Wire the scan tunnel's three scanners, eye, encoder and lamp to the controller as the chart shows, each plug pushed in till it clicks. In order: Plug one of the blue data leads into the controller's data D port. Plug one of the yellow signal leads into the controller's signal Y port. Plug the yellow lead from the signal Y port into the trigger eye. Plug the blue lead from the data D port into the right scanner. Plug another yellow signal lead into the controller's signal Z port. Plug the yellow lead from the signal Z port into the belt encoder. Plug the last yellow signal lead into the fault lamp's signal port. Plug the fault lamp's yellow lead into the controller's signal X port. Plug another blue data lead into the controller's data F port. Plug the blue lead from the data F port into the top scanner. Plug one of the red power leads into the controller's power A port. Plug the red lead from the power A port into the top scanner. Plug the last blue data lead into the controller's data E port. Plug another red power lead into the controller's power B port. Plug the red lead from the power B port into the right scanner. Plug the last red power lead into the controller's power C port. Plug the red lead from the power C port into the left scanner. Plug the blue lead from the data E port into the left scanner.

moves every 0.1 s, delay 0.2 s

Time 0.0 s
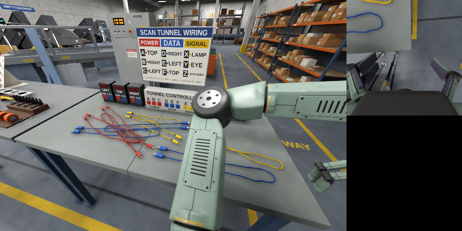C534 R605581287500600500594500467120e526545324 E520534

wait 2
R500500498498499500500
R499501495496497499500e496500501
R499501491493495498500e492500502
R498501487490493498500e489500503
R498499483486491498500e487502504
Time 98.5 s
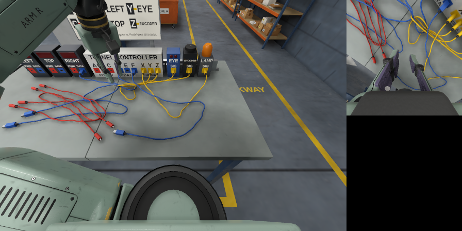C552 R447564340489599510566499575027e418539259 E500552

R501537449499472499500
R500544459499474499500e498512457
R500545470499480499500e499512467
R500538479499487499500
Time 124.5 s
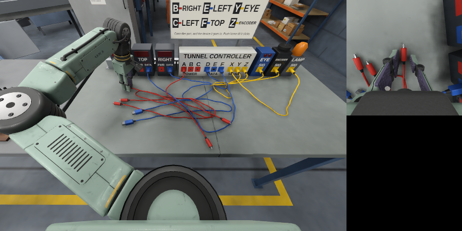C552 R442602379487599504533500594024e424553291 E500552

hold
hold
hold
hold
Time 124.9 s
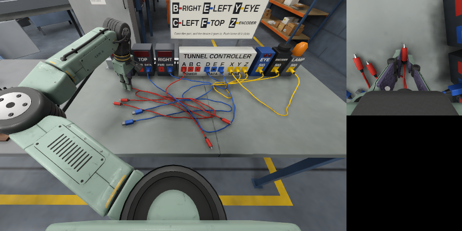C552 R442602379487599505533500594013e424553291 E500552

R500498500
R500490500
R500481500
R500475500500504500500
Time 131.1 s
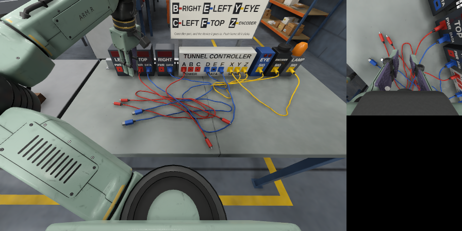C552 R459571361486599506534500594028e426533279 E500552

R504527466499460499500e489510483
R503530470499466499500
R502533475499476499500
R502529481499486500500
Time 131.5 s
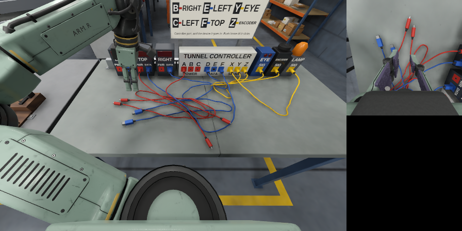C552 R460579346486599497477499597028e422537271 E500552

R502521487
R501512492
R500506496500500499500
R500502499
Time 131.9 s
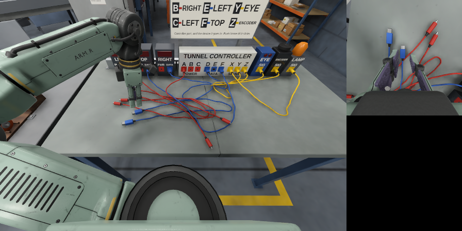C552 R461590339487599494461500592028e419539267 E500552

hold
hold
R497508499500501500500
R493516498500502500500
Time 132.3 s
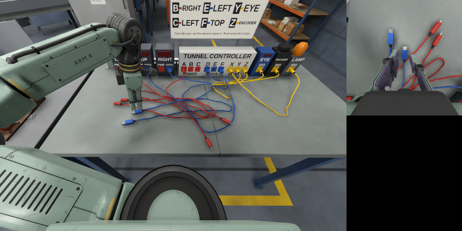C552 R461591338487599495460500592028e419540267 E500552

R492521498500503500500
R494521498
R497517499
R500512500e499502500
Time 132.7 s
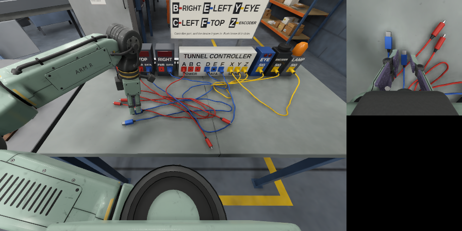C552 R459598337487599495463500593028e417544265 E500552

R505507502
R511502504
R514500505500501500500
R513500505
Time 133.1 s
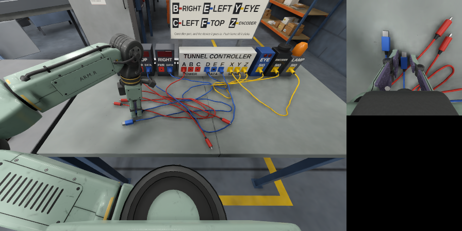C552 R460602338487599495463500593028e417545267 E500552

R508501503
R504500502
hold
hold
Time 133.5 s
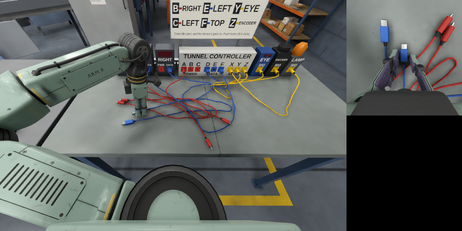C552 R464602339487599495464500593028e418544270 E500552

hold
R500501500500500500472
hold
hold
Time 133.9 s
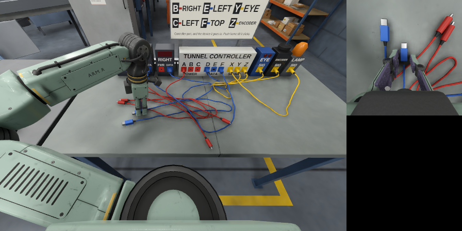C552 R464602340487599495464500593027e418544270 E500552

R500500500
hold
hold
hold
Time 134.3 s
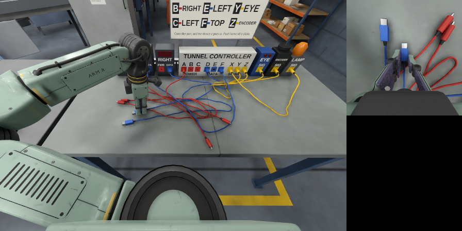C552 R464602340487599495464500593016e418544270 E500552

hold
R500492500
R500478500
R500461500500503500500
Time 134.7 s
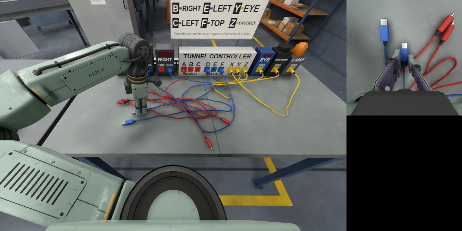C552 R464601339487599495464500593016e418544270 E500552

R500446500500509500500e509479496
R507441503500516500500
R520445510499524500500
R537458519499530501500
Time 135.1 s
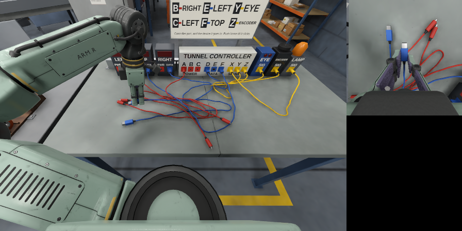C552 R465581340487599497475499597016e421537269 E500552

R551475526500532501500
R559490530500533501500e528493550
R560498531500532500500e530497550
R561500532501532499500e532501549
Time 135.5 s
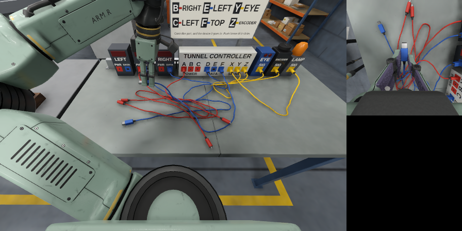C552 R483569349486599502518501598016e431533287 E500552

R562501532501533499500e535504548
R562502532501533500500e539505546
R561502531501532500500e541507542
R562504532501533499500e543508539
